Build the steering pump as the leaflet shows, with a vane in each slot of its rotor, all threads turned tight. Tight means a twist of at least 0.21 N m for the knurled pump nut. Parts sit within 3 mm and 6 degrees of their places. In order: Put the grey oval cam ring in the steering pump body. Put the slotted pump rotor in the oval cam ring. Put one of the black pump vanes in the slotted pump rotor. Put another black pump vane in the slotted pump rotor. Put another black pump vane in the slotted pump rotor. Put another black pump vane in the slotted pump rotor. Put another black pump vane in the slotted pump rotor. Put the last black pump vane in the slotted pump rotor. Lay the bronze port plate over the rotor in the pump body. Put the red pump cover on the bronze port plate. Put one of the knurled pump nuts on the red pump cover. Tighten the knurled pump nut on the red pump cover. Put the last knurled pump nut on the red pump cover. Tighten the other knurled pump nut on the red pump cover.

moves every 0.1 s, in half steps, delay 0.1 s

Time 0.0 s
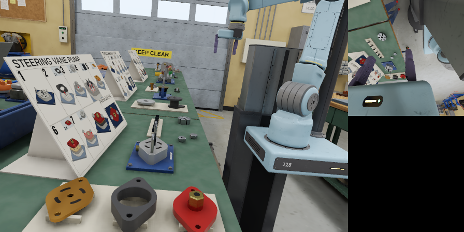C516 R567499514500600500600500502072e641435484

hold
R495502491500506500500
R489506475501516498500
R479512449502536495500
R465518419503558493500
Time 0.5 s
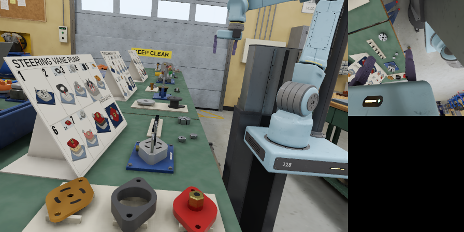C516 R564500508502600500599498487072e638434481

R456522402505572493460e449484447
R455526397506574492460
R456526396504576491463
R455524397503574493500
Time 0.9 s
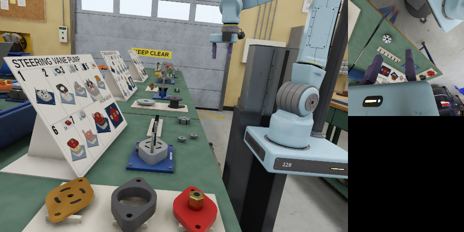C516 R555505486509600502577494437040e626431471

R455522397503574493500
R455524393504576491500
R455526393506578492500
R451526391506578492500
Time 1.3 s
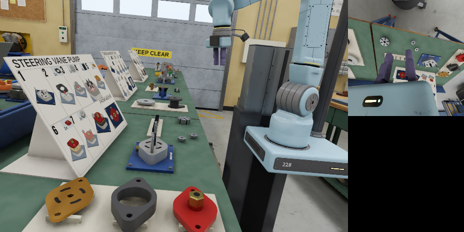C516 R545510463515599499530494405029e613431462

R450528389504580491500
R450532389504582491500
R450534384504584491500
R447536383501584494500
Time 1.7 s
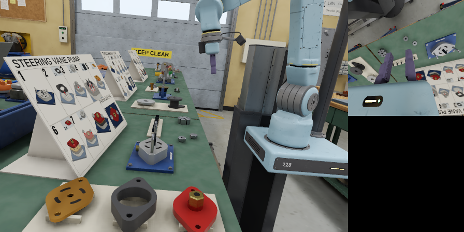C516 R534517438519598492468498405029e597433450

R447536383497582497500
R447538383492582499500
R445540382489584500500
R444542384488584501500
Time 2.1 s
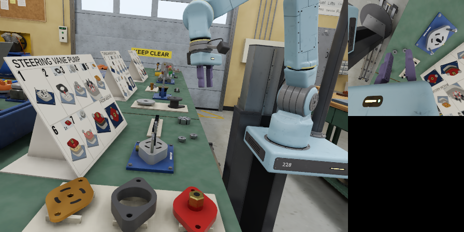C516 R522526412512597478419497442029e586439437

R443544386488582501500e470530439
R442544387488582501500
R442546389488582501500
R444546388488582501500
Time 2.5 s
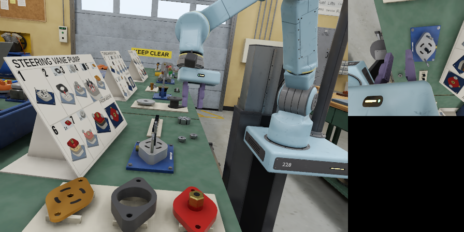C516 R510536386495595468400495501029e581447421

R443546390490582502500
R443546392489580504500
R445546395489578504500
R448546403490576502500
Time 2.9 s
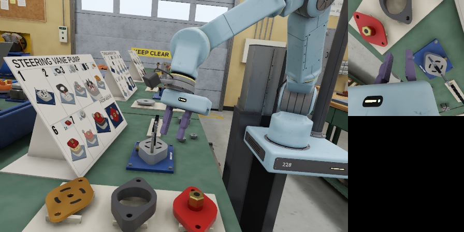C516 R499546363475592470419497558029e580463398

R452544411490572502500
R461542429492558503500
R477540457497532503500
R488532482
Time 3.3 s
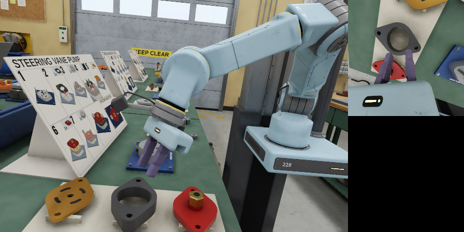C516 R491556347464591479449500586029e582483380

R493514497
R497502501499500502500
hold
hold
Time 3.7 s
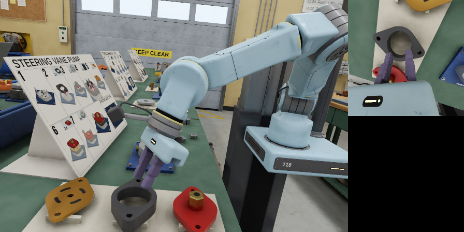C516 R490558346463590478450500586029e581484380

hold
R490512493500498500500
R481526488
R481536489
R490536493
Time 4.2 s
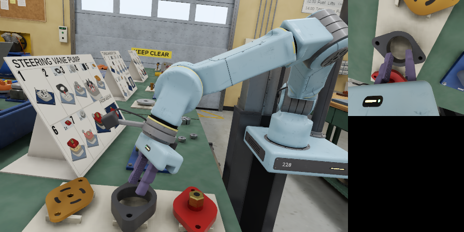C516 R487563345463590478449500586029e578489379

R497534497
R498528499
R499516502
R498506504500498500540
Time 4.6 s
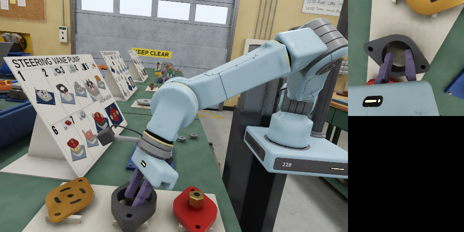C516 R487568344463590478449500586029e576492378

R498502505500500500540
R498502505500500500540
R498502505500500500538
hold
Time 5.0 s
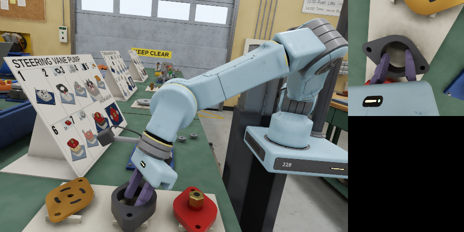C516 R486568345463590478449500586038e576492378

hold
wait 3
R499488502
R500474504
R501450518
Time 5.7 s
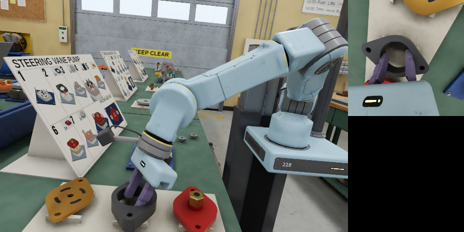C516 R486568345464591478449500586039e576491379

R503438538
R503438569
R505444594
R506446610
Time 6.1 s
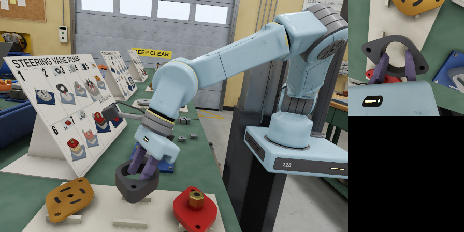C516 R487556356463590478449500586039e578477386

R506450616
R507456619500502500500
R506462621
R508468617
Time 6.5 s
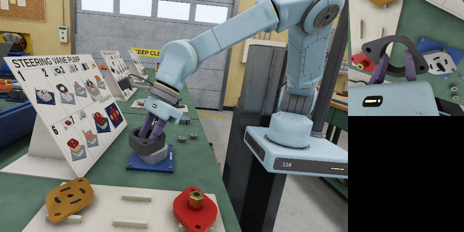C516 R488547381463590479449500586039e578462399

R505474613
R505488594
R505502572e487474549
R504512541
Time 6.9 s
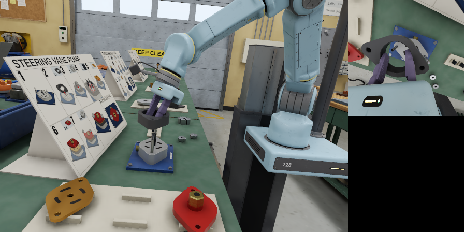C516 R489544404463591479449500586039e576455412

R501516518
R500510504
hold
R502496501
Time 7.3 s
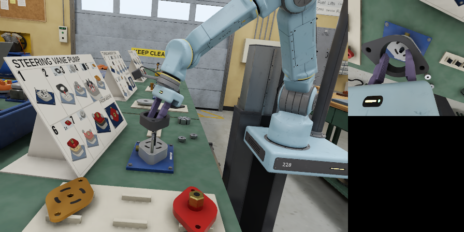C516 R489547407463591479449500586039e574455413

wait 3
R502496501
hold
R502498501
R502506501498500499500
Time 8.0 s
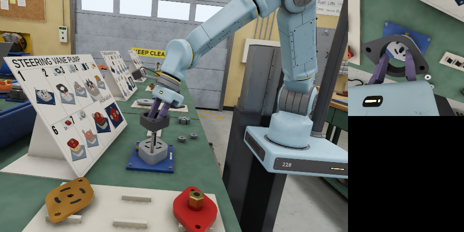C516 R490548407463591479449500586039e574455413

R504514500
R504514502498502499500
R502514501
R500514500498500499500
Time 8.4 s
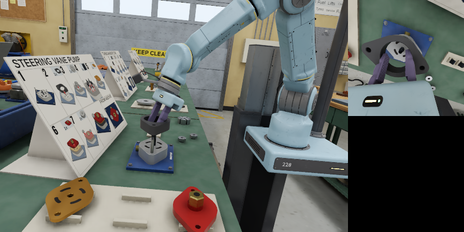C516 R490551407464591479450500587039e572456413

R502518501
R502522501
R502526501
R501530503
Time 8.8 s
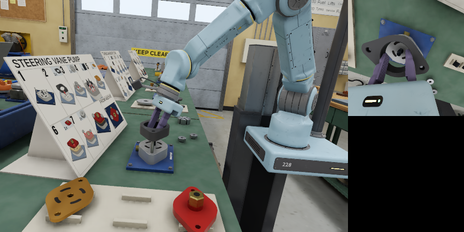C516 R490556407464591478450501586039e569458412

R502526501
R502518501
R502514501
R502510501
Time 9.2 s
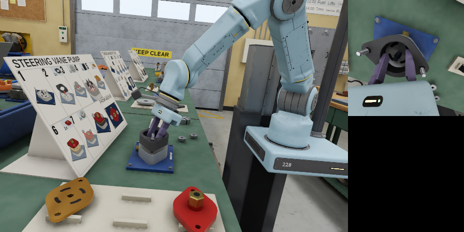C516 R490562407464591478450501586039e566461412

R502506501
R502500501
hold
hold
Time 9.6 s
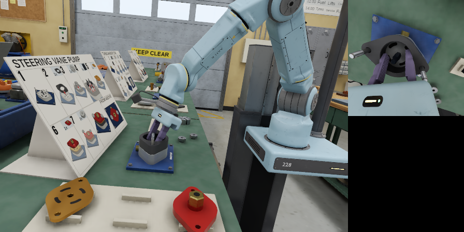C516 R490564407464591478449500586039e565461412

hold
R502498501498500499490
hold
hold
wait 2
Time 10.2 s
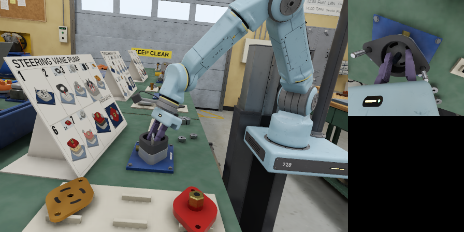C516 R490564407464591477449501586029e565461412

R501498503
R503496499
R503480499
R502462501
R502434505
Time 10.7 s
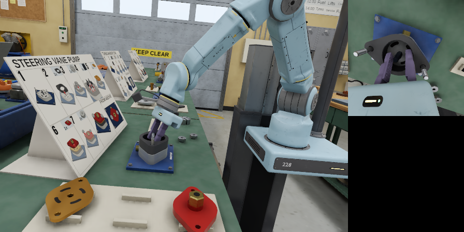C516 R490562407464591478450501586029e567460412

R503410512
R518430549503510499500
R532468592503522499540
R538496617501526498500
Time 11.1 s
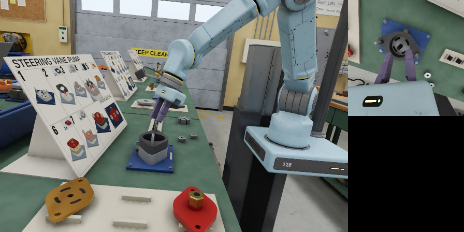C516 R492546412463591479452501588029e575453415

R540506622501526498500
R541512621501526498500
R542514619502526496500
R542516623503524497500
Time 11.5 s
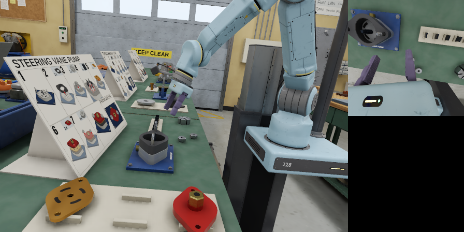C516 R501547438461591487470501595067e578446426

R541518621503524499500
R542522619501526498500e481492557
R542526619501524498500
R542530619501524498500
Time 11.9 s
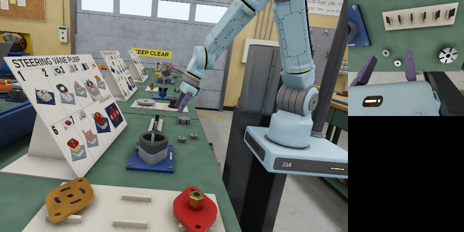C516 R511552467461592496491500600069e573444441

R543532617501524498500
R540532613501524498500
R539530606501524498500
R528528576501516498500
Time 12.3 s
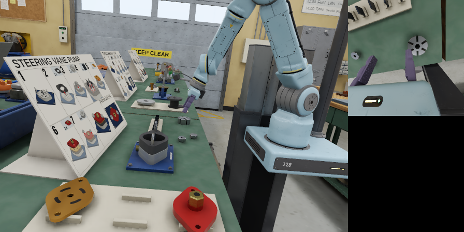C516 R520559493462592503509500600069e564447451

R517526547501510498500
R507516523
R502506505
hold
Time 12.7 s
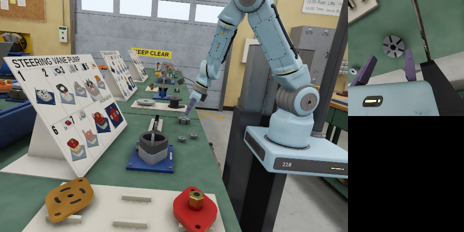C516 R523563502463593506516500599069e559450454

hold
R492510499
R484518497500498500500
R482524496
